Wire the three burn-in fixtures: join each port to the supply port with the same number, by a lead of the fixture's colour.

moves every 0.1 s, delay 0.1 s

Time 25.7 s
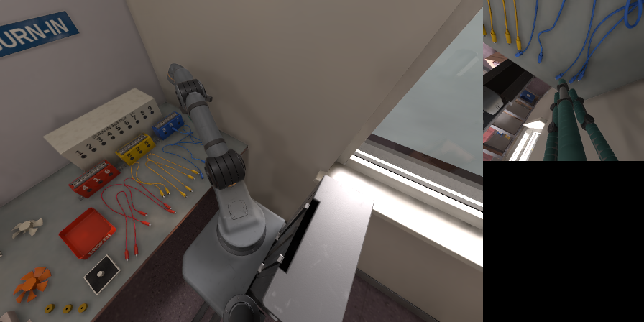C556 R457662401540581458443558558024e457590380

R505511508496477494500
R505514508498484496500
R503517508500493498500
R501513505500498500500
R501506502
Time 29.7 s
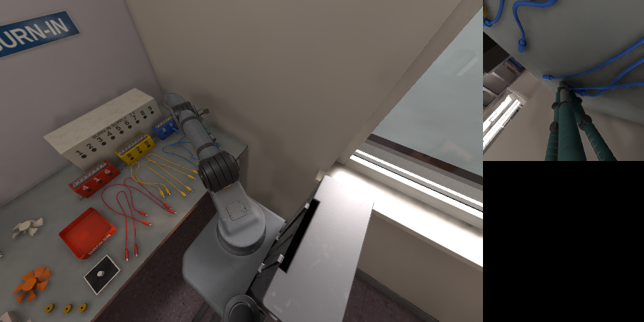C556 R465679400567565465442576531015e445612379

hold
hold
hold
hold
R500501500
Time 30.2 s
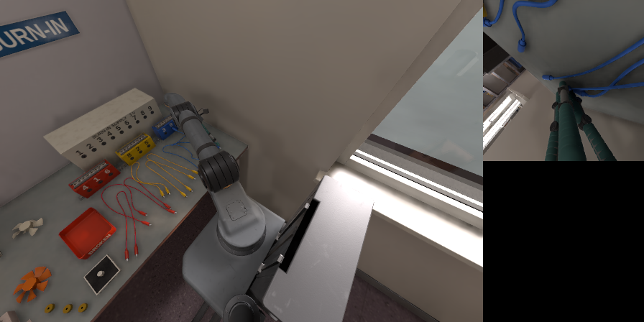C556 R465679400567565465442576531014e445612379

R500499500
R499495499
R495485496500503500500
R491478492501507501500
R488479489503516503500
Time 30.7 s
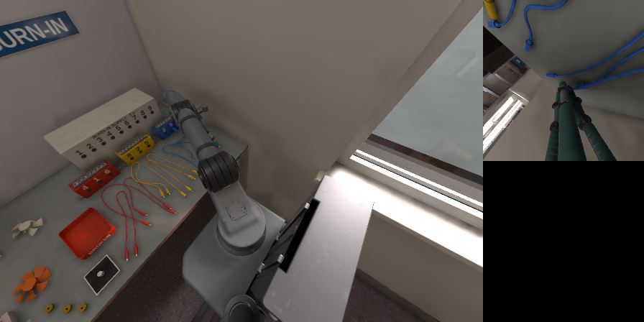C556 R463675399565566463443575533014e445609379

R486482487505525506500
R485485487508529509500e529463507
R484487486510531510500e533446499
R483489485513532510500e530439491
R479490486515532508500e528440482
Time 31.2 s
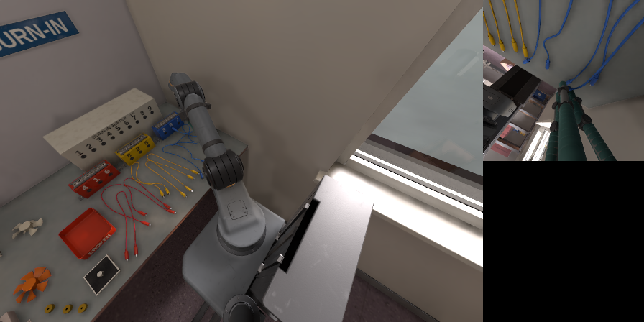C556 R455666392533580449458561568014e455592380

R478491488516532506500e522445475
R479493491516532504500e517452471
R477495493515532502500
R477496495513533500500
R478497500510535499500
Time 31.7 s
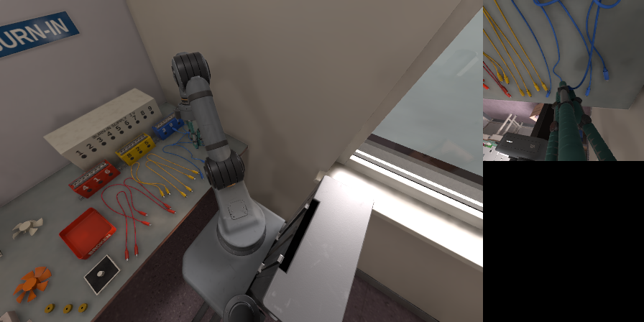C556 R443662387499594466506534594014e466564367

R479498504507535498500
R480499509503536499500
R482501513500536500500
R485502517497535503500
R487502521496534506500
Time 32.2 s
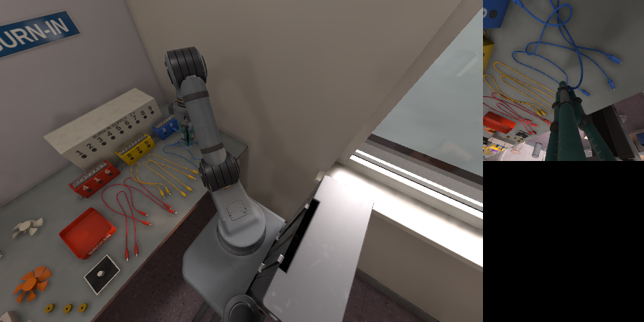C556 R432662391483596480565527571014e465558360

R490503524495533509500
R492504525495532512500
R493504526495532515500
R495504527497531516500
R496505527499530516500
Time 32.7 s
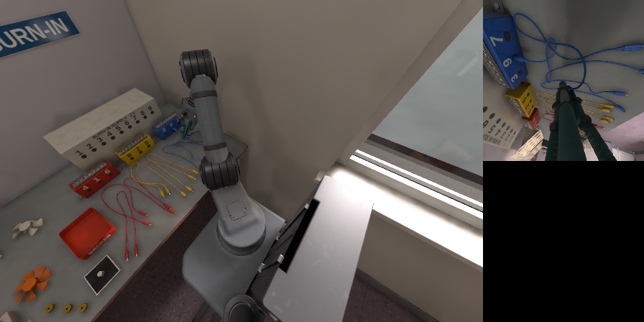C556 R427664404453588490586548517014e472561366

R496506527501529516500
R496507528503529516500
R496507528504530515500
R494508528504530511500
R492510528504527507500
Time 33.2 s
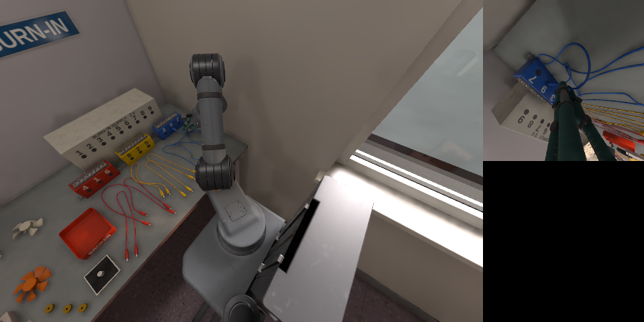C556 R424667419433570525565571474014e477565369

R489511526504518503500
R488510523502508501500
R490506516501503500500
R494503508
R496500501
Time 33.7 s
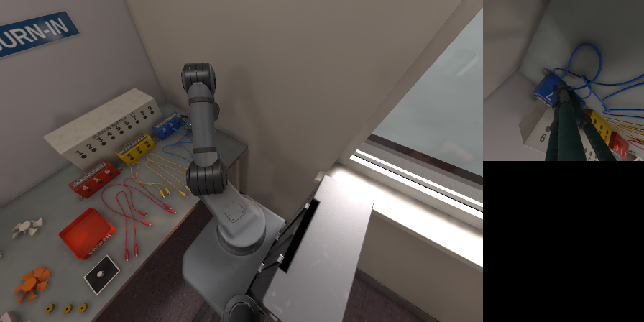C556 R419672430438566542554575462014e469572371

R498500499
hold
hold
hold
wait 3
R498500501
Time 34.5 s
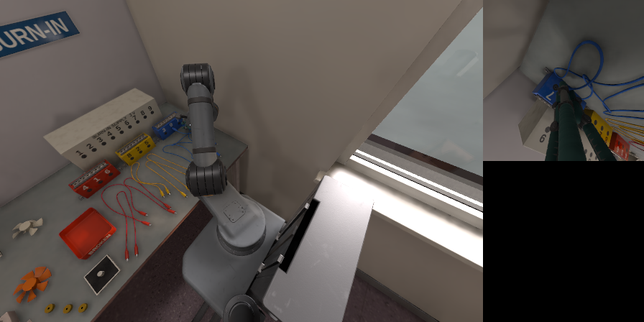C556 R418672431438566542554575463014e468572371

R496500503
R494500504500501499500
R494499505500502499500
R493499505
R493500505
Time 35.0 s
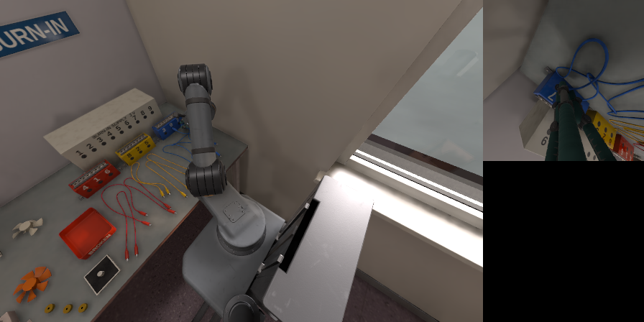C556 R416672433439566543554575462014e466572371

R493500505
R494500505
R495500505
R494499505
R493500505
